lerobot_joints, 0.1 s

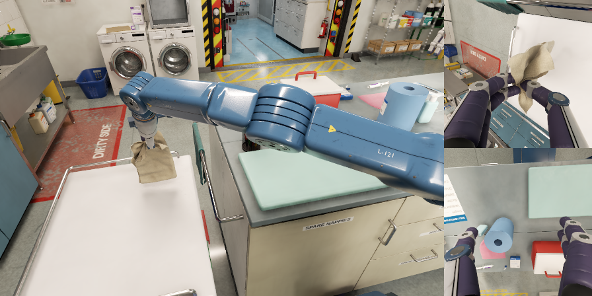R joints 162 0 76 0 -85 -90, 547 -225 422, 0 0 -100, 0 100 0, 126, tips 0 -75 146, 12 74 147, -12 74 147. L joints 143 63 39 -26 -56 -40, 542 777 243, 52 12 -85, -83 -16 -53, 0, tips 0 11 146, 12 -3 142, -12 -3 142. Torso joints 783. Camera -136 678 676, 79 -15 -59, -21 -98 -3
{"right_j1.pos": 161.9, "right_j2.pos": 0.0, "right_j3.pos": 76.4, "right_j4.pos": 0.0, "right_j5.pos": -84.5, "right_j6.pos": -90.0, "right_grip.pos": 100, "right_thumb_x.pos": 0.0, "right_thumb_y.pos": -74.9, "right_thumb_z.pos": 145.6, "right_index_x.pos": 11.5, "right_index_y.pos": 73.6, "right_index_z.pos": 146.7, "right_middle_x.pos": -11.5, "right_middle_y.pos": 73.7, "right_middle_z.pos": 146.7, "left_j1.pos": 142.9, "left_j2.pos": 63.2, "left_j3.pos": 39.4, "left_j4.pos": -25.7, "left_j5.pos": -56.5, "left_j6.pos": -39.8, "left_grip.pos": 0, "left_thumb_x.pos": 0.0, "left_thumb_y.pos": 11.1, "left_thumb_z.pos": 146.1, "left_index_x.pos": 11.5, "left_index_y.pos": -3.3, "left_index_z.pos": 142.3, "left_middle_x.pos": -11.5, "left_middle_y.pos": -3.0, "left_middle_z.pos": 141.8, "t1.pos": 782.6}

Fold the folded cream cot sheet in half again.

{"right_j1.pos": 161.9, "right_j2.pos": -0.1, "right_j3.pos": 76.4, "right_j4.pos": 0.1, "right_j5.pos": -84.6, "right_j6.pos": -90.0, "right_grip.pos": 100, "right_thumb_x.pos": 0.0, "right_thumb_y.pos": -74.9, "right_thumb_z.pos": 145.6, "right_index_x.pos": 11.5, "right_index_y.pos": 73.6, "right_index_z.pos": 146.8, "right_middle_x.pos": -11.5, "right_middle_y.pos": 73.6, "right_middle_z.pos": 146.8, "left_j1.pos": 141.9, "left_j2.pos": 65.2, "left_j3.pos": 39.8, "left_j4.pos": -24.2, "left_j5.pos": -56.6, "left_j6.pos": -42.0, "left_grip.pos": 0, "left_thumb_x.pos": 0.0, "left_thumb_y.pos": 5.8, "left_thumb_z.pos": 144.1, "left_index_x.pos": 11.5, "left_index_y.pos": 2.8, "left_index_z.pos": 139.2, "left_middle_x.pos": -11.5, "left_middle_y.pos": 1.9, "left_middle_z.pos": 139.8, "t1.pos": 782.6}
